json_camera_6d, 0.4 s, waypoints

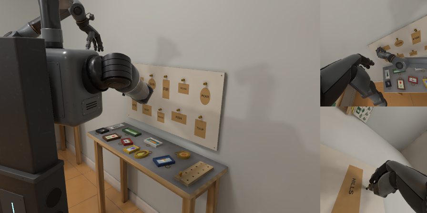R -191 -227 1491, 62 -24 75, -73 -51 45, 0, tips 17 41 123, 25 58 124, 6 56 124, -14 43 56. L -369 -322 1195, -2 96 26, -34 24 -91, 96, tips 17 13 122, 29 -106 123, 6 -107 125, -18 -107 121. Base. Camera 596, 2 -96 -26
{"right": {"position": [-0.191, -0.227, 1.491], "rotation": [-0.276, 0.825, 0.493, -0.732, -0.513, 0.447], "gripper": 0.000, "thumb": [0.017, 0.041, 0.123], "index": [0.025, 0.058, 0.124], "middle": [0.006, 0.056, 0.124], "ring": [-0.014, 0.043, 0.056]}, "left": {"position": [-0.369, -0.322, 1.195], "rotation": [0.942, 0.109, -0.318, -0.336, 0.239, -0.911], "gripper": 0.096, "thumb": [0.017, 0.013, 0.122], "index": [0.029, -0.106, 0.123], "middle": [0.006, -0.107, 0.125], "ring": [-0.018, -0.107, 0.121]}, "base": [0.000, 0.000, 0.000]}

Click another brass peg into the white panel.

{"right": {"position": [-0.181, -0.228, 1.501], "rotation": [-0.279, 0.826, 0.490, -0.736, -0.512, 0.443], "gripper": 0.000, "thumb": [0.023, 0.078, 0.101], "index": [0.023, 0.035, 0.113], "middle": [0.006, 0.036, 0.112], "ring": [-0.014, 0.043, 0.056]}, "left": {"position": [-0.369, -0.322, 1.195], "rotation": [0.942, 0.109, -0.318, -0.336, 0.239, -0.911], "gripper": 0.096, "thumb": [0.017, 0.013, 0.122], "index": [0.029, -0.106, 0.123], "middle": [0.006, -0.107, 0.125], "ring": [-0.018, -0.107, 0.121]}, "base": [0.000, 0.000, 0.000]}
